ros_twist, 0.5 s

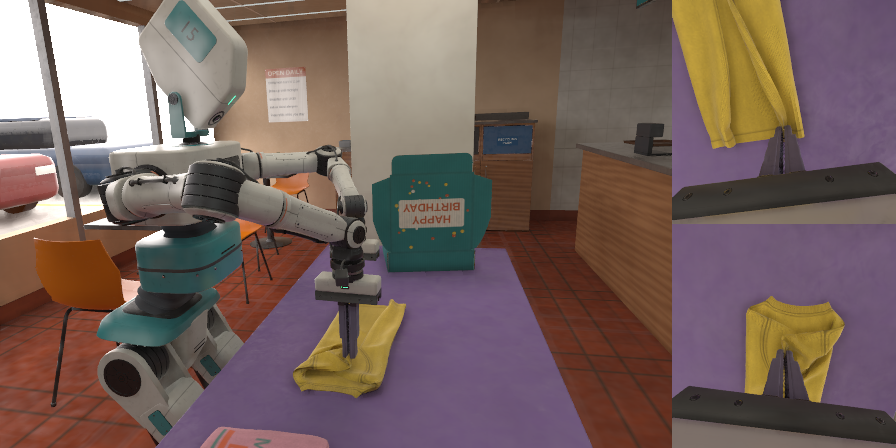R 476 -174 40, -1 0 -100, -100 10 1, 4. L 436 144 27, 0 0 -100, -99 10 0, 4. Base. Camera 644 -1042 529, -20 95 -23, 98 20 -4

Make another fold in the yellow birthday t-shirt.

right_twist: {linear: {x: -0.002, y: -0.001, z: -0.010}, angular: {x: 0.00, y: -0.17, z: 0.00}}
right_gripper: {position: 0.005}
left_twist: {linear: {x: -0.003, y: 0.000, z: -0.006}, angular: {x: 0.00, y: -0.14, z: 0.00}}
left_gripper: {position: 0.000}
cmd_vel: {linear: {x: 0.000, y: 0.000}, angular: {z: 0.000}}
